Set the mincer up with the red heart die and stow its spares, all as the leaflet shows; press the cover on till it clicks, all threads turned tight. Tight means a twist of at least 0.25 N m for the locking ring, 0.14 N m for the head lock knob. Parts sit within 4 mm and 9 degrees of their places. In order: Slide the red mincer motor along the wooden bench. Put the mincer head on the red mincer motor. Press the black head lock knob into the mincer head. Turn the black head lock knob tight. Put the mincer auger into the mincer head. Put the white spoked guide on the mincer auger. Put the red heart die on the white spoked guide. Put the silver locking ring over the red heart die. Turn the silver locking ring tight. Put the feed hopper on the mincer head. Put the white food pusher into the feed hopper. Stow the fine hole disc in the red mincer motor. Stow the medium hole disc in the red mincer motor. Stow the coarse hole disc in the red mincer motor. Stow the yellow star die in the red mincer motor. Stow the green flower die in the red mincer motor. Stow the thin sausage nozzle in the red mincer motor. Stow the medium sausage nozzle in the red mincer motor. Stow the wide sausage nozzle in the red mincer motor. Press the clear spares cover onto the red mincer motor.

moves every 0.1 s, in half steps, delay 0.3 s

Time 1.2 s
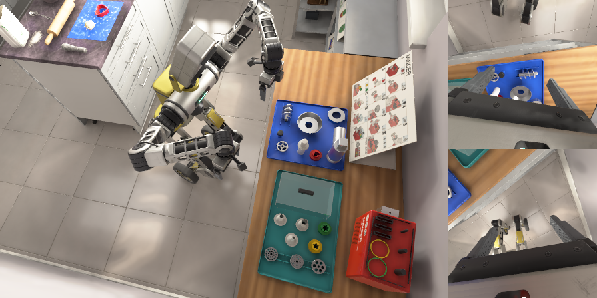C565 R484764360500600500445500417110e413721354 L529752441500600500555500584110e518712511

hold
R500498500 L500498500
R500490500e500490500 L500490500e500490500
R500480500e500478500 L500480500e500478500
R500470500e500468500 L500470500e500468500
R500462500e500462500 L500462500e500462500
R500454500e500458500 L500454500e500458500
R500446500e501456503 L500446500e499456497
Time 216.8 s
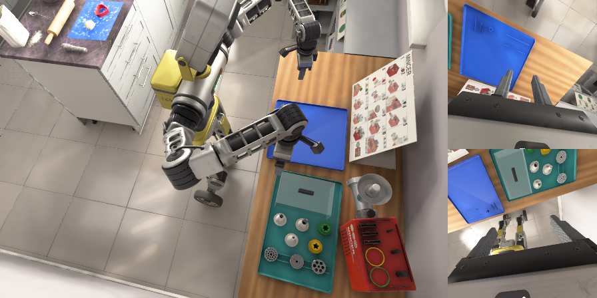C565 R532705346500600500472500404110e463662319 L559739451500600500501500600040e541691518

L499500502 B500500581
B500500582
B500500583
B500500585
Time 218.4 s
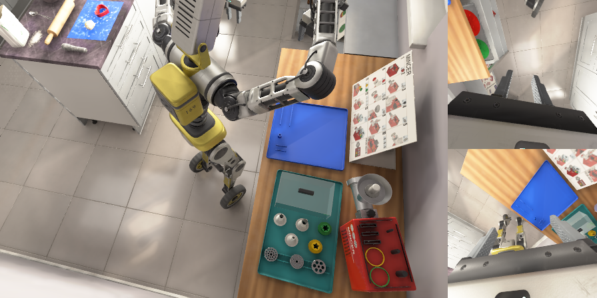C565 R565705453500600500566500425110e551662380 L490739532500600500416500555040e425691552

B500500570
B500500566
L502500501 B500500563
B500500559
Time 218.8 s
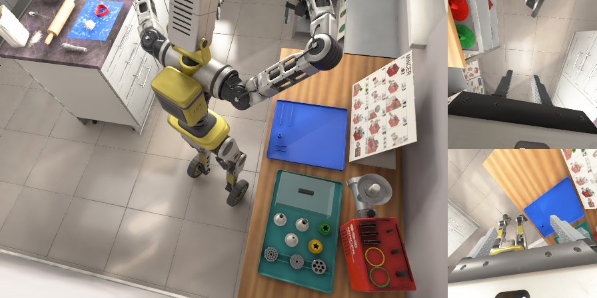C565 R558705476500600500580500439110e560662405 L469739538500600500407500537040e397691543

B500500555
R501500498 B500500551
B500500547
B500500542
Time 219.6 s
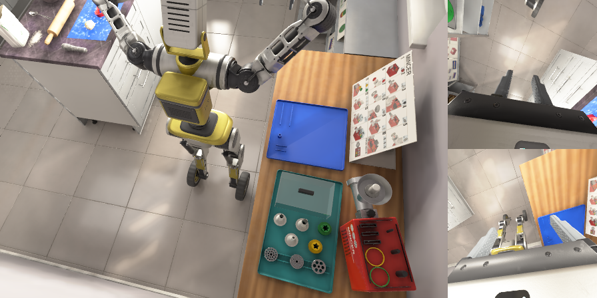C565 R536705510500600500596500471110e562662442 L431739538500600500400500502040e363691519

R501500498 L502500501 B500500517
B500500511
L503500499 B500500506
B499500502
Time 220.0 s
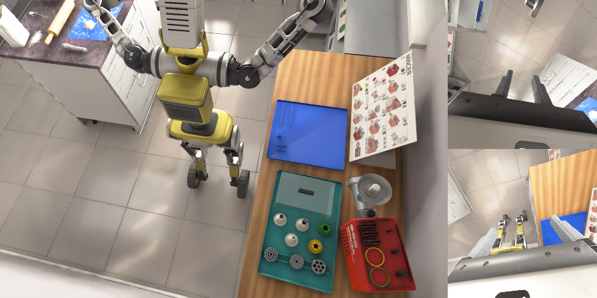C565 R529705516500600500598500478110e561662451 L422739536500600500400500494040e355691511

B493500500
B483500500
B473500501
B465500501
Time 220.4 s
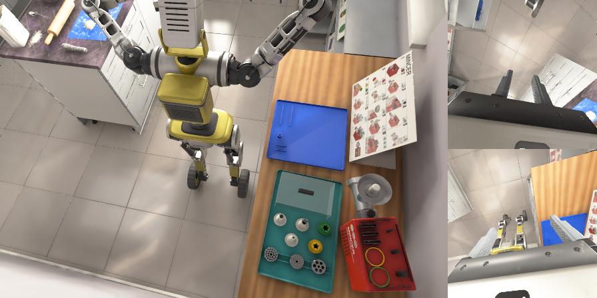C565 R528705517500600500598500480110e560662454 L421739535500600499400500493040e354691509

B457500501
B450500501
B444500502
B439500502
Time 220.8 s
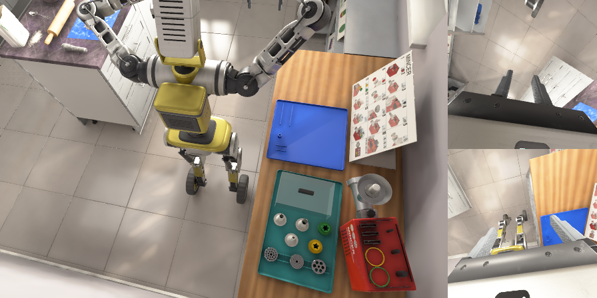C565 R525705505500600500598500480110e558662443 L418739522500600499400500493040e352691498

B435500501
B432500501
B431500502
B431500502
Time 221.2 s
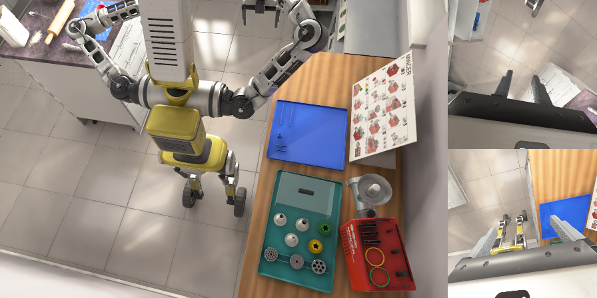C565 R520705484500600500598500480110e553662421 L413739501500600499400500492040e347691475

B433500501
B435500501
B439500502
B444500502
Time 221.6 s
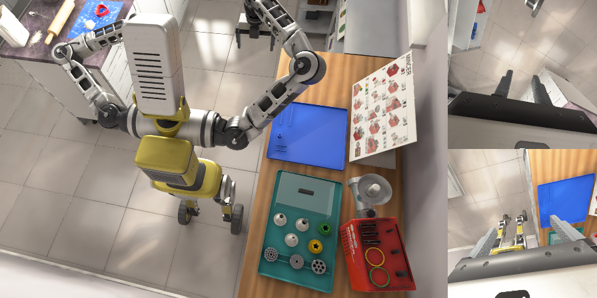C565 R514705455500600500598500481110e547662392 L407739471500600500400500492040e340691445

B450500501
B457500500
B464500501
B473500501
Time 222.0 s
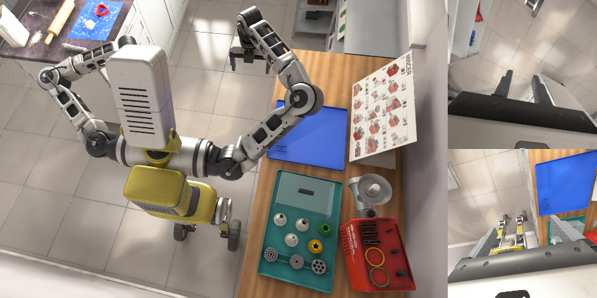C565 R508705426500600500598500481110e542662366 L401739442500600500400500491040e335691418

B482500500
L501502503500500500500 B492500500
B498500494
B501500479
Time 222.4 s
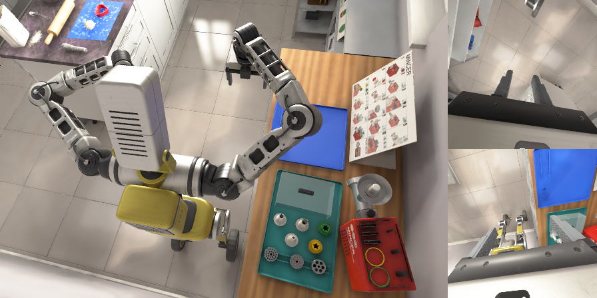C565 R505705411500600500598500481110e539662350 L398738428500600500400500491040e332691402

R503500499 B500500460
L503498499 B500500447
L503498499 B499500440
L502500501 B500500442
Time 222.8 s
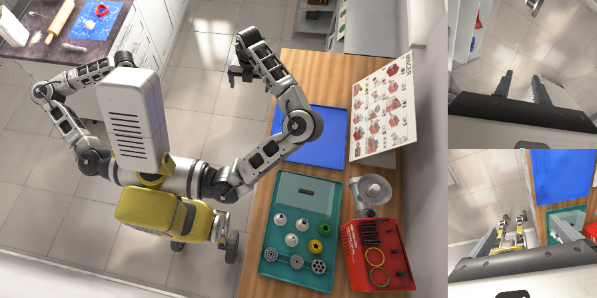C565 R509705408500600500597500477110e539662345 L402739429500600500400500495040e333691402

B500500450
B500500464
B499500483
L497500501
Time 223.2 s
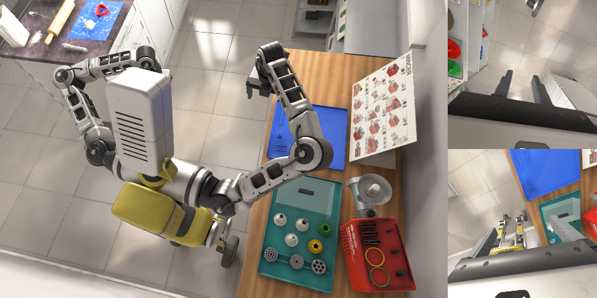C565 R523705393500600500592500461110e542662326 L421739432500600500401500513040e349691418

R497500503 L496500500
hold
hold
hold
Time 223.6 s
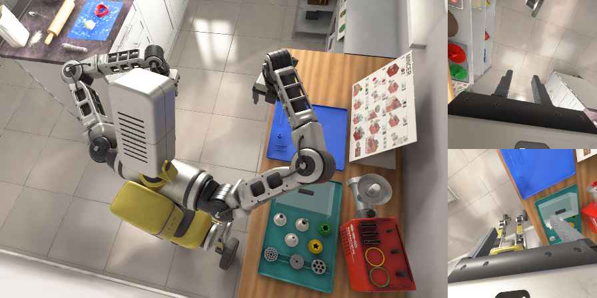C565 R526705388500600500590500457110e542662318 L426739432500600500401500517040e355691423

hold
R525502489499512506500
R554506478497526512494
R574520467494540517500
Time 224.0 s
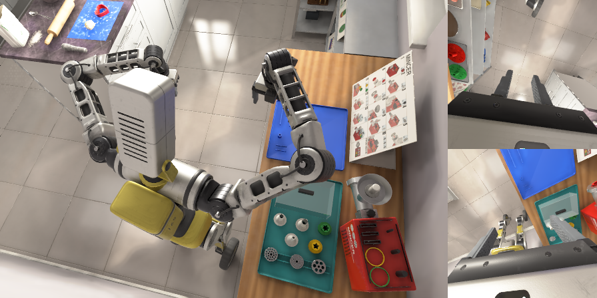C565 R526705388500600500590500457110e542662319 L426739432500600500401500517040e355691422

R580536459494548519493e539554461
R580546453491554520500e541562457
R576550448490556517494e537566457
R568554445487560514500
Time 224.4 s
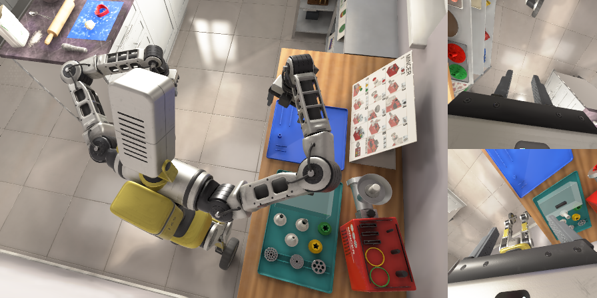C565 R535707384492600499581506441104e546667315 L426739432500600500401500517040e355691422

R562556440485562513494
R556558438484562512500
R549560434483562510494e515570447
R540560430480562504500
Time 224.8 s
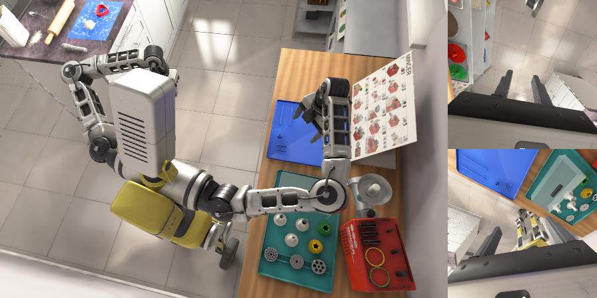C565 R553719371476597498542509410085e554681305 L426739432500600500401500517040e355691422

R535562426479562502494
R527562424478562499500
R518562420477562497495
R513564416475562493500
